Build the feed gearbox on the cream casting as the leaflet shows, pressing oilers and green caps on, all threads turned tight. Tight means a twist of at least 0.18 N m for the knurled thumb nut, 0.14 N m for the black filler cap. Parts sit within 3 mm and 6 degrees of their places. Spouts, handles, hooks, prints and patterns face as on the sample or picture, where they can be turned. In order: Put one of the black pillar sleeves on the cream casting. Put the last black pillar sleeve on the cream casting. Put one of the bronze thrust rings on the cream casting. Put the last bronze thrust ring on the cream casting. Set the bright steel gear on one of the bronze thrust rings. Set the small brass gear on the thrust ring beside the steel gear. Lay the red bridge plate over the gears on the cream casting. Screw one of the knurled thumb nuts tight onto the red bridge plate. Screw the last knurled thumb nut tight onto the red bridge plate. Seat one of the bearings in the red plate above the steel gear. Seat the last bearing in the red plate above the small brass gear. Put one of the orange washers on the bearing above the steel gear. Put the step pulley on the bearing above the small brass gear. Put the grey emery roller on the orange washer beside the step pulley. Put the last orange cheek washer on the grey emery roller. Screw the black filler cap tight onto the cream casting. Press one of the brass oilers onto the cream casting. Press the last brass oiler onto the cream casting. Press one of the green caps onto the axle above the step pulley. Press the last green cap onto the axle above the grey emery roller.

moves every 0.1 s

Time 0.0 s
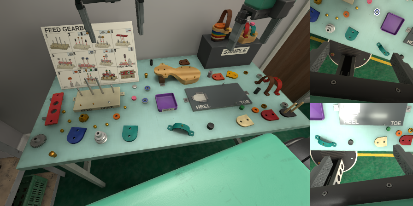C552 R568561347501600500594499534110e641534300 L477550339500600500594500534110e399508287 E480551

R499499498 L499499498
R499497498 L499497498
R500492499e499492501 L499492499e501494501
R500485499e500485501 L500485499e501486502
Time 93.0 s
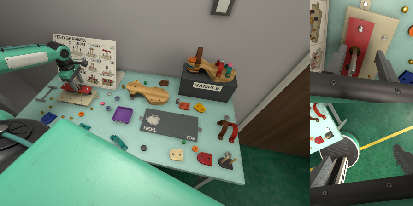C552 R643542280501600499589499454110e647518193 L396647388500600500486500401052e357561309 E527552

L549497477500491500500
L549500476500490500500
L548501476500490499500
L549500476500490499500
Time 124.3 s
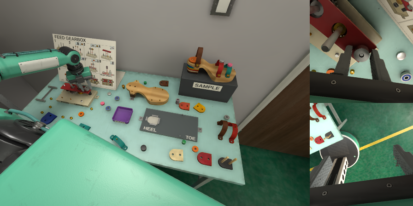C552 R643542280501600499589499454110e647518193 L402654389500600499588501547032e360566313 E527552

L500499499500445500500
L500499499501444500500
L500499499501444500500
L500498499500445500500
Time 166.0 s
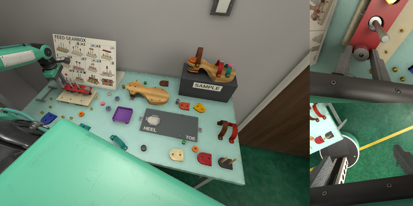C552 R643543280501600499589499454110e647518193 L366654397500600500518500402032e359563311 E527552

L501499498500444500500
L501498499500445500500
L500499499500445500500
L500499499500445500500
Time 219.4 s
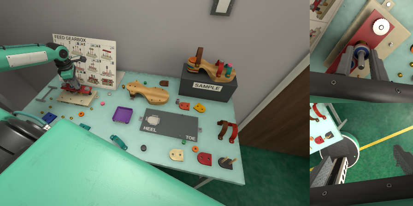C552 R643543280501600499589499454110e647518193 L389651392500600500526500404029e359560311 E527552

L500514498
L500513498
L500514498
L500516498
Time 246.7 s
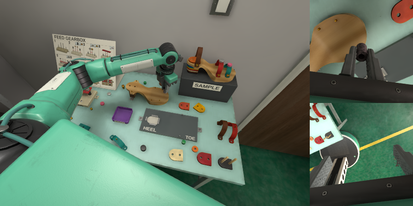C552 R642543280501600499589499454110e646518193 L510643378500600500555500417018e421596352 E527552

L446491506500502500500
L446491506
L447492505500501500500
L446492505500502500500
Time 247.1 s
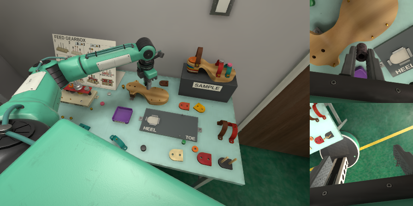C552 R642543280501600499589499454110e647518193 L488640381500600501553500415018e401591346 E527552

L446492505
L446491506500502500500e463480481
L447492506e465479480
L447491506500501501500e468480479
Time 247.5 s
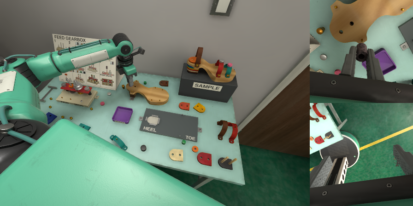C552 R642542280501600499589499454110e647518193 L465636384501600501551500414018e383582337 E527552

L447492505500502501500
L447491505500502500500
L447492506500502500500
L447491506
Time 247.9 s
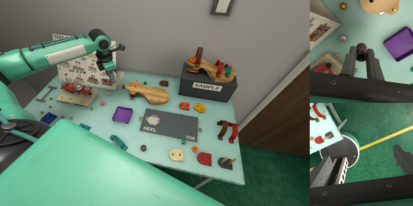C552 R643543280501600499589499454110e647518193 L441633387500600500548500412018e370574326 E527552

L447491505500501501500
L447491505500502500500
L448491505500502500500
L447492505
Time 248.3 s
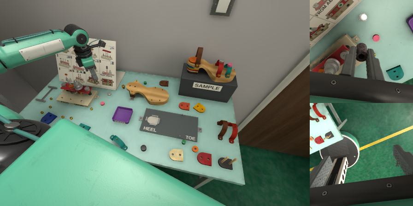C552 R643543280501600499589499454110e647518193 L419630390500600500546500411018e361565316 E527552

L447492505500501501500
L447491506500502500500
L447492506500502500500
L448494505500502501500
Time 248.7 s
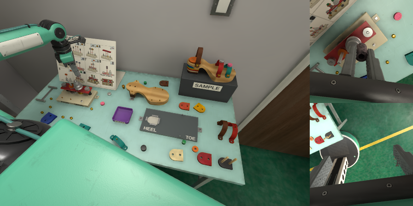C552 R643543280501600499589499454110e647518193 L396627393501600500544499410018e357558308 E527552

L451497504
L459501504501501500500
L473508502
L489513500
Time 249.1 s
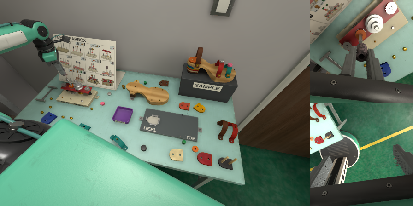C552 R643543280501600499589499454110e647518193 L378628395501600500543500410018e356555305 E527552

L498510499
hold
hold
hold
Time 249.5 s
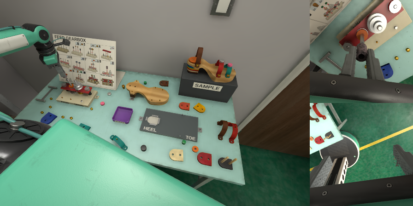C552 R643543280501600499589499454110e647518193 L378631395500600500543500410018e356555306 E527552

hold
hold
L502498499
hold
L502499498500501500500
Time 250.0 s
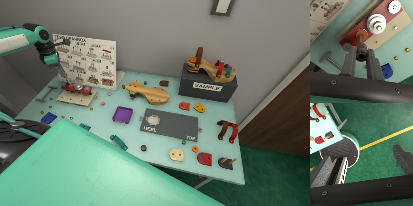C552 R643543280501600499589499454110e647518193 L378631395500600500543500410018e356556306 E527552

L501499498
hold
hold
L500500499
L500501499
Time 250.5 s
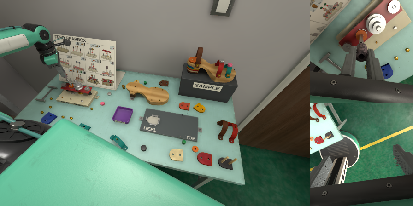C552 R643543280501600499589499454110e647518193 L378631395500600500542500409018e356556306 E527552

L500501499
L500501499
hold
hold
hold
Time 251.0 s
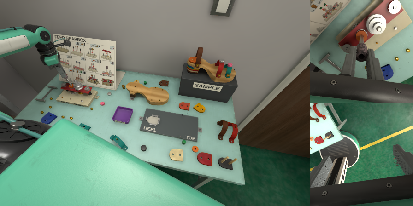C552 R643543280501600499589499454110e647518193 L378632395500600500542500409018e356556306 E527552

L501504499
L501508499
L501509499
L500508499
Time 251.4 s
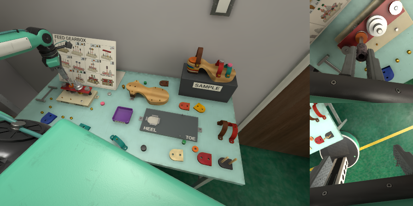C552 R643543280501600499589499454110e647518193 L379635395500600500542500409018e356557307 E527552

L500513498
L500519498
L500521499
L500520499
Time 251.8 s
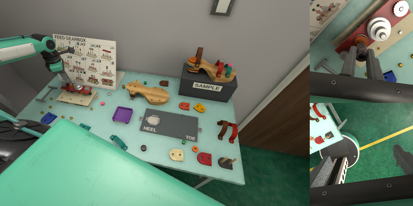C552 R643543280501600499589499454110e647518193 L378643395500600500542500409018e357558308 E527552

L500515498
L500509498
L500503499
hold
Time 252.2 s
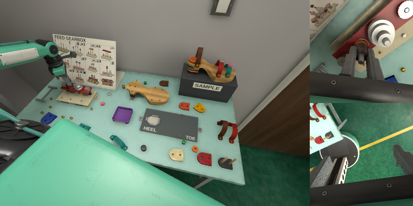C552 R643543280501600499589499454110e647518193 L378647395500600500542500409018e358560309 E527552

hold
hold
L500500499500500500512
hold
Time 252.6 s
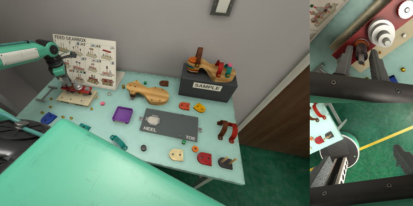C552 R643543280501600499589499454110e647518193 L378648395500600500542500409030e358560309 E527552

hold
hold
L501491498
L501477498
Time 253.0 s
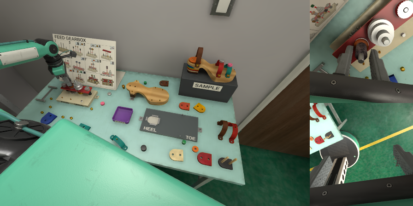C552 R643543280501600499589499454110e647518193 L379645394500600500542500409030e358559309 E527552

L508467495500498500500
L520464488500495500500
L533471482500492500525
L542483477500490500500e497496494
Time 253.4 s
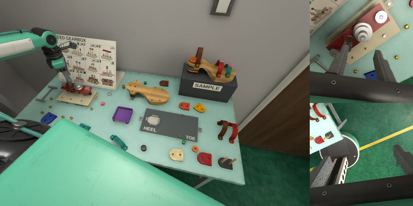C552 R643543280501600499589499454110e647518193 L389633389500600500550500413054e356555305 E527552

L547494475500489500500e499501498
L546501475500489500500e500504501
L547504475499489499500
L547505475499489499500
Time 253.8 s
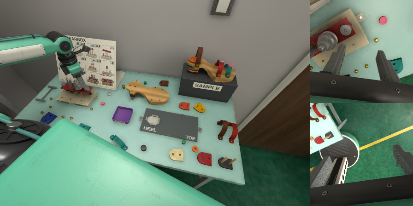C552 R643542280501600499589499454110e647518193 L409633379500600500564500423055e355555305 E527552

L547506475500489499500
L548506474500489500500
L547505474500489500500
L547505475500489499500
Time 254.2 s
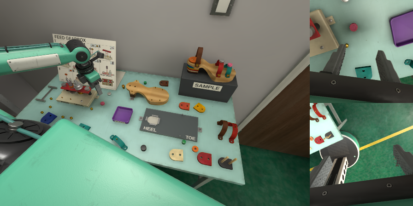C552 R643542280501600499589499454110e647518193 L427635369499600500574501433055e358560310 E527552

L547506475500488499500
L547506474500488500500
L547505475500489500500
L546505475499489499500
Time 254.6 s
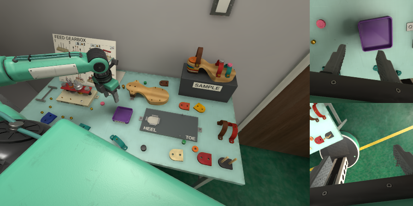C552 R643542280501600499589499454110e647518193 L447638359499600501584501447055e364569319 E527552

L546506475499489499500e525526527
L546506475500489500500
L547505475500489500500
L548506474500488500500
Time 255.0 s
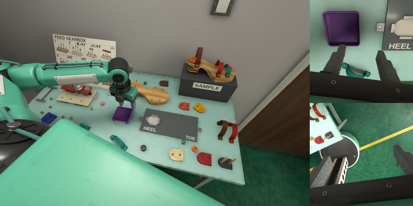C552 R643543280501600499589499454110e647518193 L470641347500600500593500463055e376582331 E527552

L547505475500488499500
L546505475500489499500
L546505474500489500500e548528523
L546506474500489500500
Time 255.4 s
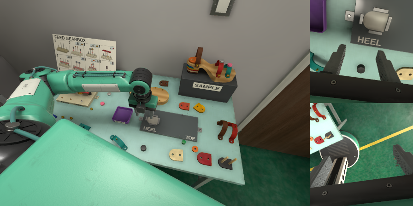C552 R643543280501600499589499454110e647518193 L488643337500600500598500478055e395596341 E527552

L547506475500489500500
L547506475500489499500
L546505475500489499500
L546505475500489500500e556515509
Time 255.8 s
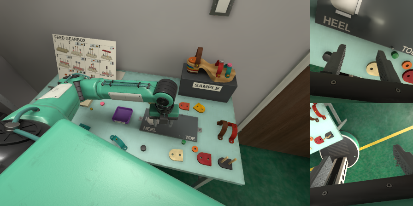C552 R642543280501600499589499454110e646518193 L511646325500600500600500497055e419608346 E527552

L546505475500489500500e556506510
L546505475500489499500e556500509
L545506475500489499500e554500505
L545507476500489499500e554504498
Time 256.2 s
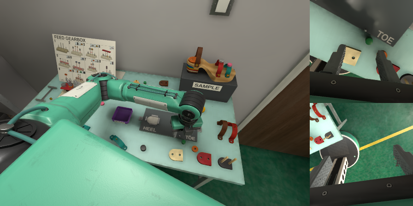C552 R642543280501600499589499454110e646518193 L529649316500600500599500511055e443609350 E527552

L543509477500489499500
L538511479500490499500
L527514484500493500500
L513517493
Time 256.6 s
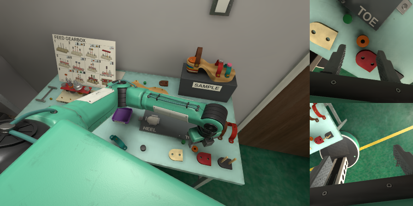C552 R642543280501600499589499454110e646518193 L546655307499600500597501526055e461614345 E527552

L503514498
hold
L498500500500500499500
hold
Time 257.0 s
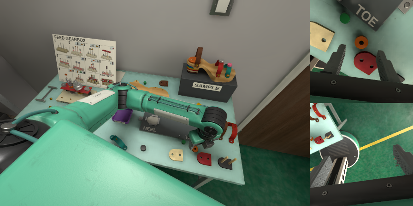C552 R642543280501600499589499454110e646518193 L546658307500600500597500526055e462616344 E527552

hold
hold
hold
L497500500
hold
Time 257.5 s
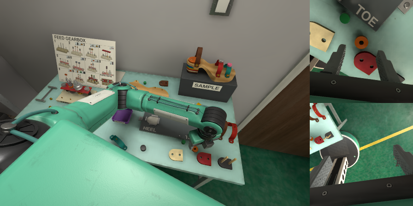C552 R642543280501600499589499454110e646518193 L546658307500600500597500526055e461616344 E527552

hold
hold
L499507500500500500485
L499515500
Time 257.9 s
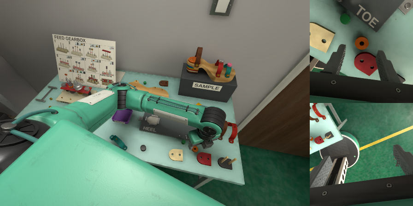C552 R642543280501600499589499454110e646518193 L546659307500600500597500526046e461616344 E527552

L499519500
L499517499
L499515499
L499513500e499502499
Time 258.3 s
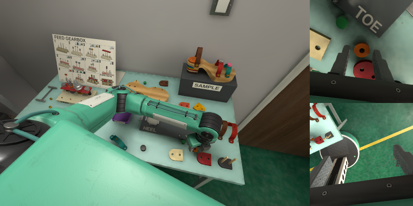C552 R642543280501600499589499454110e646518193 L546667307500600500597500526040e460619342 E527552

L499508499
L499502500
hold
L499499500500500500460
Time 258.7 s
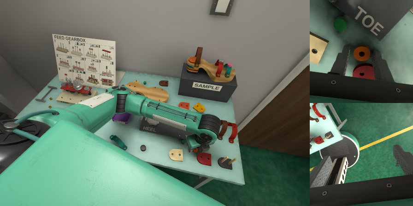C552 R642543280501600499589499454110e646518193 L546669307500600500597500526040e459619342 E527552

hold
hold
hold
hold
hold
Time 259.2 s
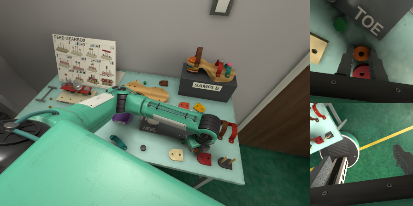C552 R642543280501600499589499454110e646518193 L546669307500600500597500526027e460619342 E527552

L494486502
L486474506500499499500
L472472513500497500500
L460476520500496500500
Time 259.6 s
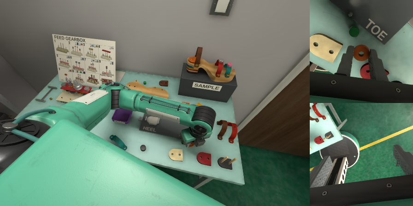C552 R642543280501600499589499454110e646518193 L538660311500600500596500529027e453617345 E527552

L453482523500496500500e452484511
L451486524500496500500e448483508
L451489524500496501500e446483505
L451490524500496501500
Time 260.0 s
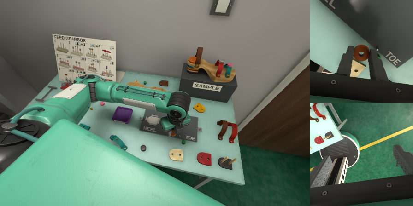C552 R642543280501600499589499454110e646518193 L517654322500600500594500534027e431610348 E527552

L451490525500496500500
L451491525500495500500
L451491524500496501500
L451490524500496500500
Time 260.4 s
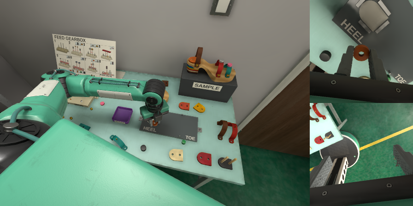C552 R642543280501600499589499454110e647518193 L496650333500600500592500540027e407601345 E527552

L451490525500496500500e448470485
L451490524500496500500
L452490525500495500500
L451490525500495501500
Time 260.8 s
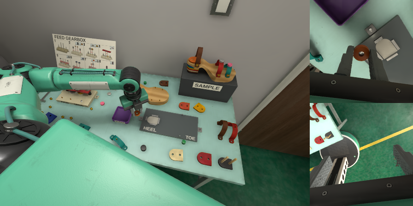C552 R642542280501600499589499454110e647518193 L478646342501600500589499546027e385588337 E527552

L451491524500496501500
L451490524500496500500
L452490524500496500500
L452490524500495500500
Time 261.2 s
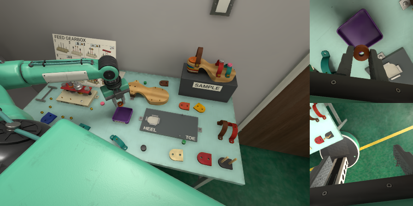C552 R643542280501600499589499454110e647518193 L455642355500600500586500552027e369575325 E527552

L452490524501495500500
L451490524501496501500
L451490524500496501500
L452490524500496500500
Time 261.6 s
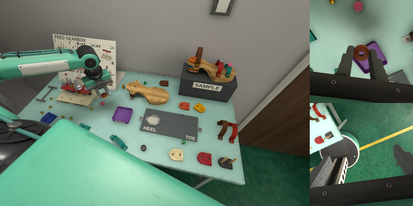C552 R643542280501600499589499454110e647518193 L434638365500600500582500557027e360564314 E527552

L452490525500496500500
L452490524500495500500
L451490524500495500500
L451490524501496501500
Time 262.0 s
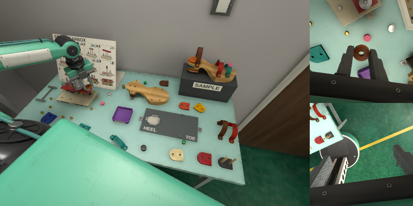C552 R643542280501600499589499454110e647518193 L415635375500600499578500562027e356557306 E527552

L452490524501496501500
L453490524500496500500
L453490523500496500500
L452492523501496501500
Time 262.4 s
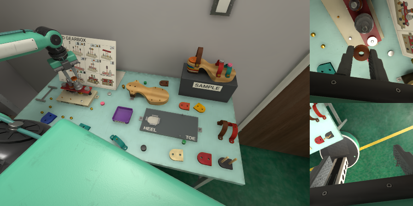C552 R643542280501600499589499454110e647518193 L392630387500600500574500567027e355554304 E527552

L454495522501496501500
L461500519500496500500
L476508512
L491513505500499501500
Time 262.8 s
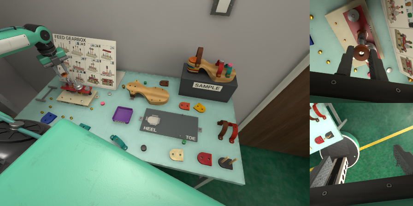C552 R643542280501600499589499454110e647518193 L378632395501600499571500570027e356556306 E527552

L498509500
L500502498
hold
hold
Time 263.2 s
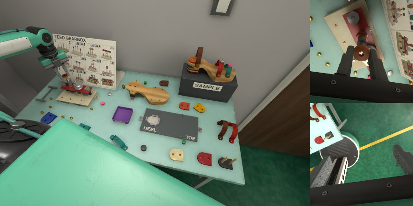C552 R643542280501600499589499454110e647518193 L378634395500600499571501571027e356557307 E527552

L500499499
hold
L501499499
L502499498
hold
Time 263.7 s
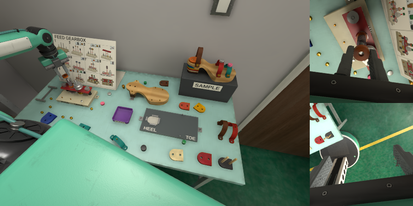C552 R643542280501600499589499454110e647518193 L379634395500600499571501571027e357557307 E527552

hold
hold
L500504499
L500509499
L501510499
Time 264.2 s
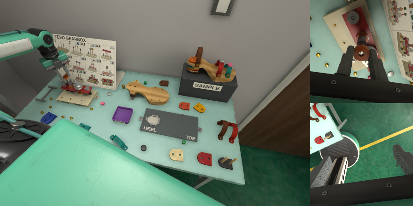C552 R643542280501600499589499454110e647518193 L378636395500600499571501571027e357557307 E527552

L501507500
L501505499
L500505499
L500506499
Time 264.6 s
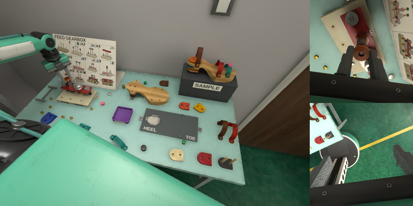C552 R643542280501600499589499454110e647518193 L379640395500600499571501571027e357558308 E527552

L500506499
L500506498
L500506498
hold
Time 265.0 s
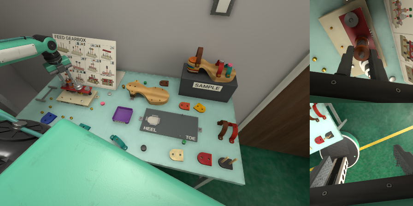C552 R643542280501600499589499454110e647518193 L379643395500600499571501571027e357559308 E527552

hold
hold
L500501499500500500511
hold
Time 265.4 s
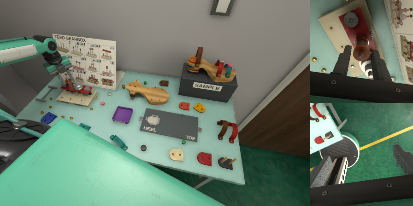C552 R643542280501600499589499454110e647518193 L379643395500600499571501571038e357559309 E527552

L500500499
hold
L501495498
L503485497
